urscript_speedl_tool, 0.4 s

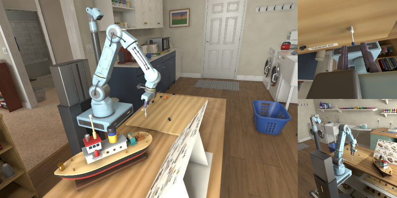R -36 448 1000, -23 97 11, -42 0 -91, 28. Base. Camera 1390, -2 39 92, 100 6 0

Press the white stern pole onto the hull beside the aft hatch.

speedl(in_tool([0.008, 0.009, 0.055, 0.00, 0.00, 0.00]), a=5)
rq_move(156)
set_base([0.000, 0.000, 0.000])
